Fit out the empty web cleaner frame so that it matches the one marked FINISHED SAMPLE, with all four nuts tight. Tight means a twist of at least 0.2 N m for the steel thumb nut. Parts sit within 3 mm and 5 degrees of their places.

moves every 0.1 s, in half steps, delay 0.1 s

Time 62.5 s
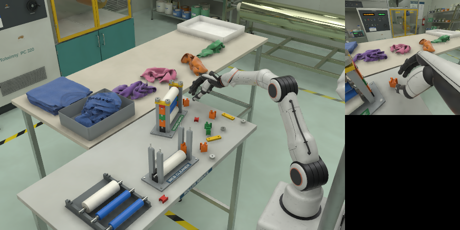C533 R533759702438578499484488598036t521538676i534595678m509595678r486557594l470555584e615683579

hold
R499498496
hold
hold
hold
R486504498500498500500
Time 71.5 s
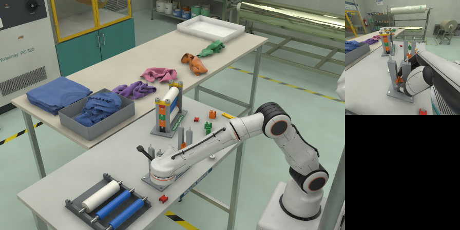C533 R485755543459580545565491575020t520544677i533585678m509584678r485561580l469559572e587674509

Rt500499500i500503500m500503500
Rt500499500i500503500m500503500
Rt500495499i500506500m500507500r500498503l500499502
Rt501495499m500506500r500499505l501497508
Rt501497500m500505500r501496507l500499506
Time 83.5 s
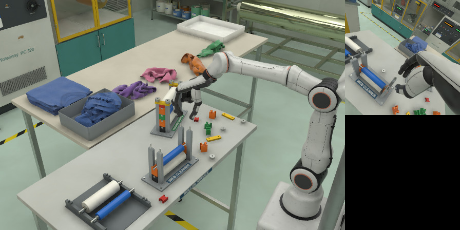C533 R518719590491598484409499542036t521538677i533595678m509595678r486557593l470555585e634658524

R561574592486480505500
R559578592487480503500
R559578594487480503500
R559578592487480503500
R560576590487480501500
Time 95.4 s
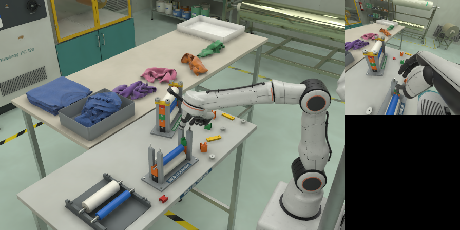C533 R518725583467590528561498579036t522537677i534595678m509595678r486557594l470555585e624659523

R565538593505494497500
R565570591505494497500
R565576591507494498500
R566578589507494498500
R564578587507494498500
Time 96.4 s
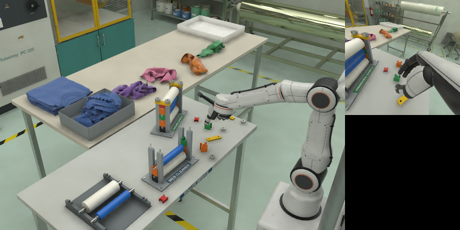C533 R550754630467590530551490586036t522537677i534595678m509595678r486557594l470555585e633658524

R522526528
R511512513
R503504503502502499500
R502500499
hold
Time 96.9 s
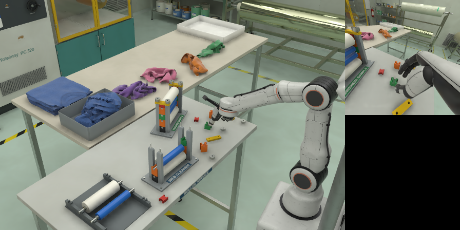C533 R555760638467589531550488586036t522537677i534595678m509595678r486557594l470555585e630659527

R500502500
R491512510
R483524518
R482534522
R483538518502500499500t500504500i500497500m500496500
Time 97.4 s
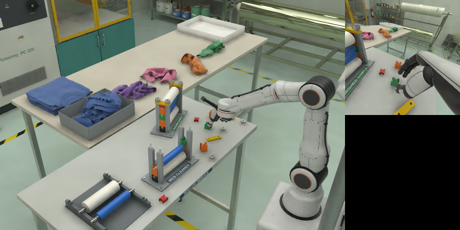C533 R553763640468589532550487586036t522537677i534595678m509595678r486557594l470555585e627659530

R488536513t500506500i500495500m500494500
R491526510m500494500
R497512505t500505500i500495500m500494500
Rt500504500i500495500m500494500
Rt499504500i500495500m500494499
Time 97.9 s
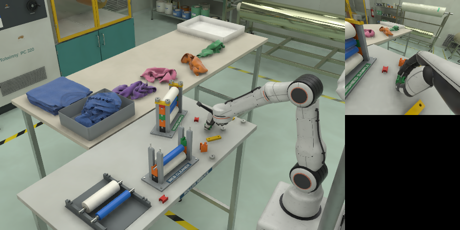C533 R550771643469589533550486586024t522543677i534590678m509588678r486557594l470555585e620661536

Rt499500500i500495500m500499499
Rt500506498i499498499m500497498
Rt501516495i498495498m499493497r500501497l500501497
Rt502525492i498491496m499488495r500500496l501500496
Rt502526492i498489496m499487495r500500496l501501496
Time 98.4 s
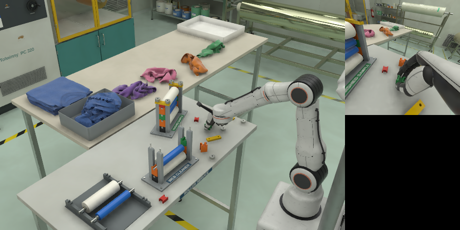C533 R550771643468589533550486586019t522545677i534586678m509585678r486557593l470556584e620661536

Rt502525492r500500496l501501496
Rr500500496
R500498498r500501496l501501497
R500496498r500501496l500501497
hold
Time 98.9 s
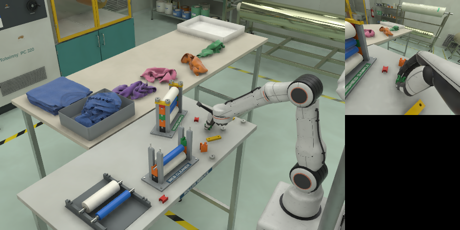C533 R550771643468589533550486586017t522546676i533585678m509584678r486557586l470557578e620661536

Rr499501496l500501497
hold
Rr499501497l500501497
R499486496
R496464491r500502498
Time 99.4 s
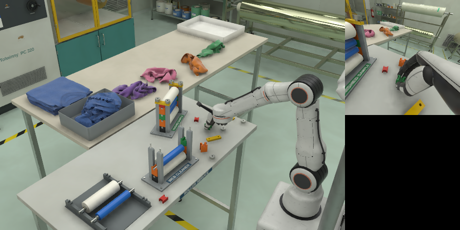C533 R550770643468589533550486586017t522546676i533585678m509584678r486559581l469559574e620661536

R482440473500502500500
R466426448
R451418425498504500500
R445418416498504500500
R442418413498504500500
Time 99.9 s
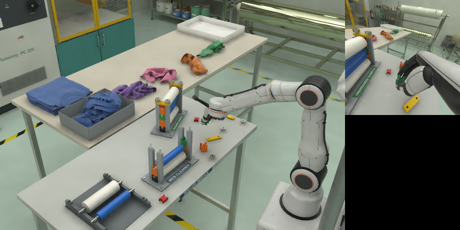C533 R543755633469589534552486585017t522546676i533585678m509584678r486560580l469559572e626659529

R443418415498504501500
R443418415
R444420413496502501500
R442418413496504499500
R441418415498504500500
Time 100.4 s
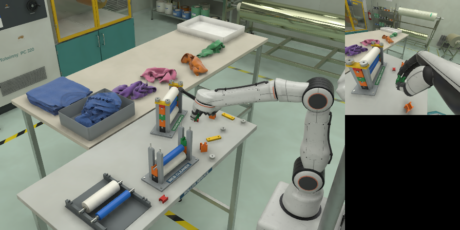C533 R528733609470589534555487582017t522546676i533585678m509584678r486560580l469559572e627659525

R440424412498502501500
R440436406498502501500
R435458399498504501500
R428486395498504501500
R427508392498504501500
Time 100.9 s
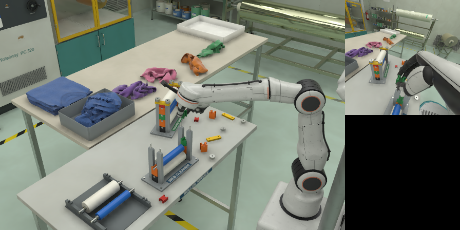C533 R512714584471589535558488580017t522546676i533585678m509584678r486560580l469559572e617660523

R429514391498504501500
R429514391498504501500
R430512393498504501500t501525492m499489495r499501499
R436520403498504501500
R450530423498502501500
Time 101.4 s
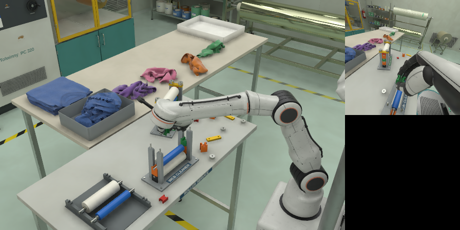C533 R492717555473590535563488577017t522546676i533585678m509584678r486560579l469559572e595669516

R467534450
R485532478498500501500
R497524495
R502512500
hold
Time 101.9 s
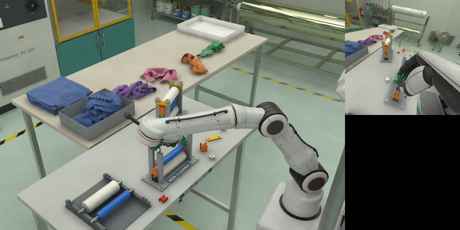C533 R484725543474590535564489576017t521546677i533585678m509584678r485561579l469559572e585675511

hold
hold
hold
R504498501
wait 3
R504502501
R504506501502500500500
